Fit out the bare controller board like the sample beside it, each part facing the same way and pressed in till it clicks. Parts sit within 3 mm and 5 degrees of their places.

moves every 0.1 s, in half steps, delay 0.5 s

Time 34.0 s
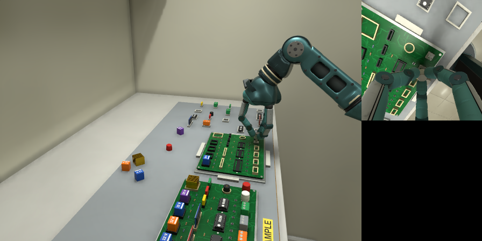C523 R554583426500600500596500474011t500487652i512507652m488507652e617555384

hold
R500504500
R500506500
R500506500
R500508500
R500510500
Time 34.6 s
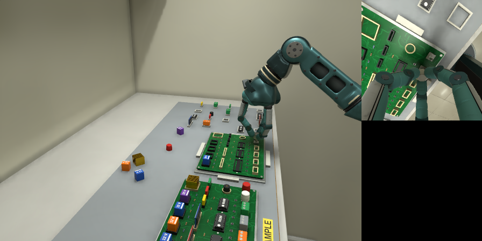C523 R553583426500600500596500474011t500487652i512507652m488507652e617555384

R500508500i489494494m511493494
Rm510493494
Rm510493494
Rm510493494
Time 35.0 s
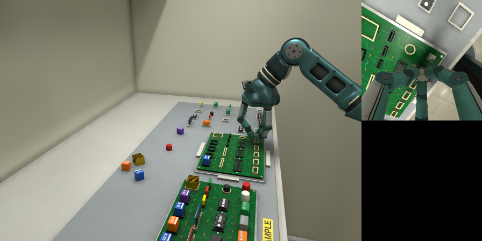C523 R553585426500600500596500474011t500487652i512507652m488507652e617555384

R500502500t500509496i488493494m512492493
R500506500t500510495i487492492m514491492
R502512499t500511495i486492492m514491492
R503516498t500512493i484491490m516490490
R503520498t500514493i482490489m518489489
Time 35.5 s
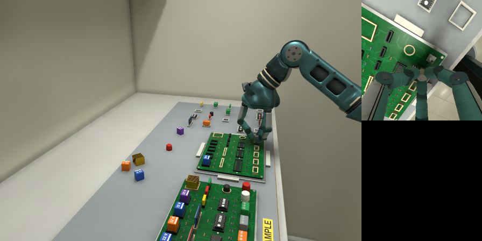C523 R553586426500600500596500474011t500487652i512507652m488507652e618555384

R503526498t500516492i480489488m519488488
R505528497
R505528497t500515492
Ri480488487
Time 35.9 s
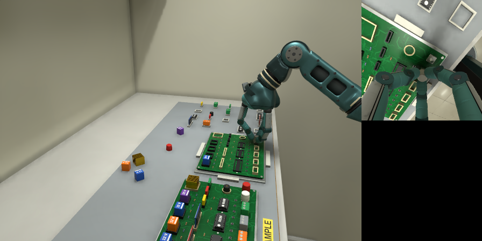C523 R553586426499600501596501474010t500488652i512507651m488507651e618555383

R502516499
R502506499
R500500500
R498496501
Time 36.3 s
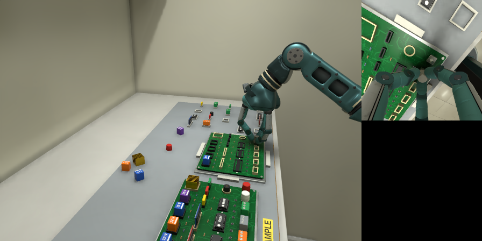C523 R553587426498600501596502474010t500488651i512507651m488507651e619555383

R498494501
hold
hold
hold
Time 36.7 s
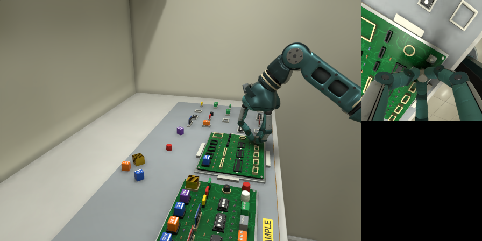C523 R553586426499600501596501474010t500488651i512507651m489507651e618555383

R500500500
hold
hold
hold
hold
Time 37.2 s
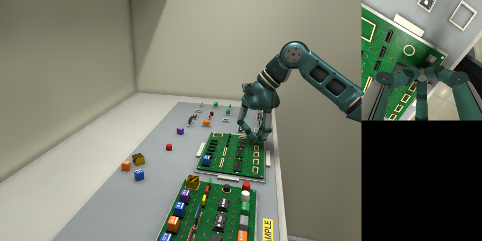C523 R553586426500600500596500474010t500488652i512507651m488507651e618555384

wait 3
Rt500511495i486492492m514492492
Rt500503499i496497498m504497498
Rt500499500i501500500m499500500
Ri501501500m499501500
Rt500498499i501501499m499501499
Ri501501499m498501499
hold
Rt500499500m499501500
R500496500t500498500
R500478500t500498501i501500501m499500501
R500458500
R500446500t500498500i501501501m499501501
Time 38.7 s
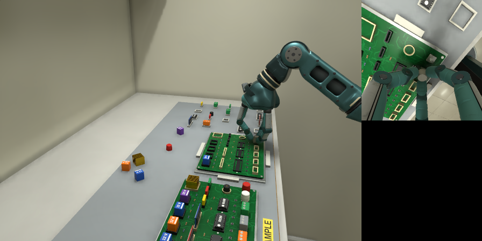C523 R553586426500600500596500474016t500484651i515509651m485508651e618555384

R500448500t500499500
R500468500
R500488500
hold
hold
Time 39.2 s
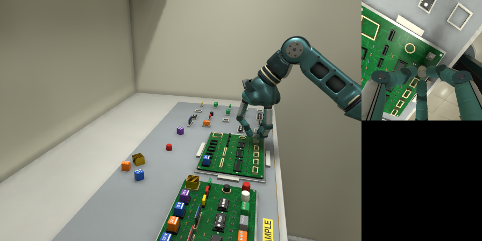C523 R553580426500600500596501474019t500482652i516509652m485509652e615555386

Rt500499501i501501501m499501501
Rt500489504i510506504m490506504
Rt500467506i529517506m471517506
Rt500447502i546527502m454527502
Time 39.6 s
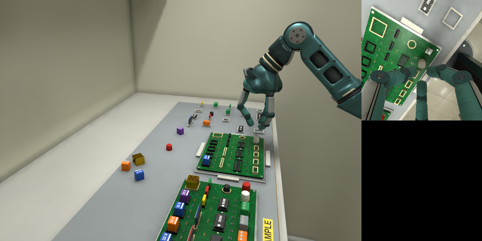C523 R553575426500600500596500474020t500481652i516509652m484509652e613554387

Rt500448497i547527497m453527497
Rt500465494i533519494m467519494
hold
hold
Ri502501499
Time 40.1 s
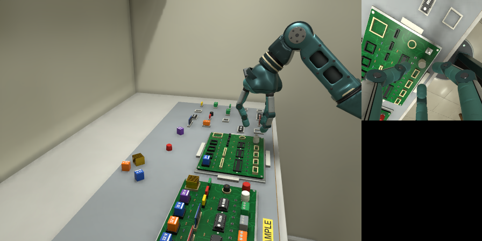C523 R553575426500600500596500474078t500451659i540523658m460523658e613554387

hold
R499500503t500508500i497498500m503498500
R503502512500498500500t500513500i492495500m508495500
R508502525500494500500i490494500m510494500
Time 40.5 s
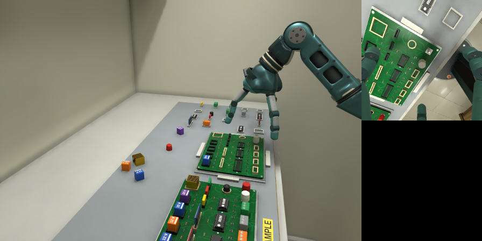C523 R553575426500600500596500474148t500417653i572542653m428542653e613554387

R513504541500490500500t500508500i491495500m510494500
R516504551500488500500t500505500i491495500m510494500
R518504557500486500500t500505500i491495500m510494500
R519502559500486500500t500505500i491495500m510494500
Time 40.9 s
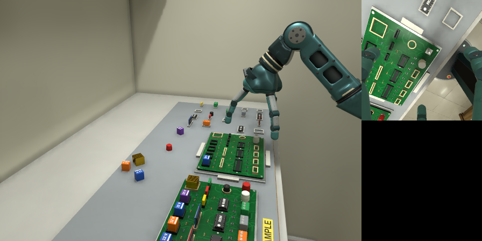C523 R553575427500600500597500474141t500423653i569540653m431540653e613554388

R519502559500486500500t500506500i491495500m510494500
R518502557500486500500t500507500i491495500m510494500
R516502558500486500500t500507500i490494500m510494500
R518502557500486500500t500508500i490494500m510494499
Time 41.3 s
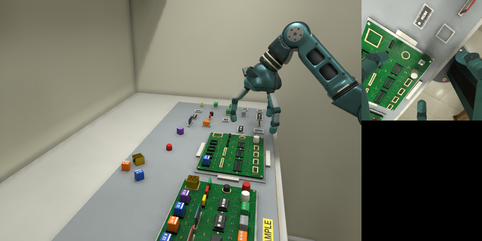C523 R557576436500600500598500482116t500432653i558533653m443533653e611554392

R519502559500486500500t500508500i490494498m510494494
R519502559502486499500t500508499i490494492m510494489
R519502559502486499500t500508500i490494488m511494486
R518504557500486500500t500511496i489494486m510494489
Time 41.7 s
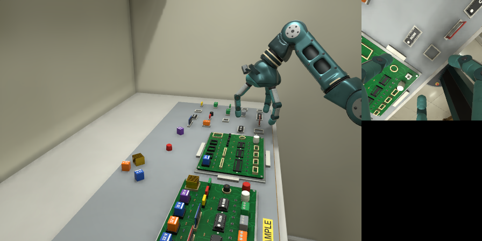C523 R560576448500600500600500492094t500440653i547527653m455526653e609552399

R518504557500486500500t500512492i490494491m510494494
R516504558500486500500t500512489i491495495m509495498
R519504559500488500500t500512487i492495498m505497499
R519504559500486500500t500511491m504498499
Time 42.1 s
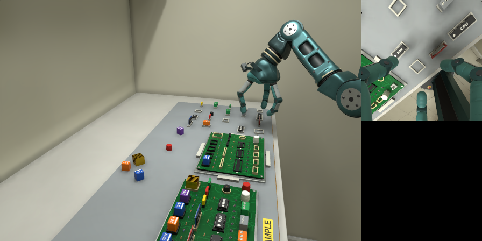C523 R564577460500600500600500502067t500450652i534519646m469518643e608549408

R518506557502486499500t500508495i496498500m502499500
R517508555502486499500t500506499i498499500m502499500
R516510551500488500500t500505500
R515510545500490500500t500505500
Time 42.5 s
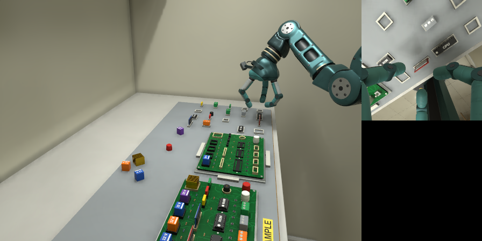C523 R568578472500600499599500512040t500466641i523513637m479512637e607545418

R511512533500492500500t500503499i498499499m502499499
R507512519t500501500i499500500m501500500
Rt500502499i497498498m503498498
Rt500501500i501500500m499500500
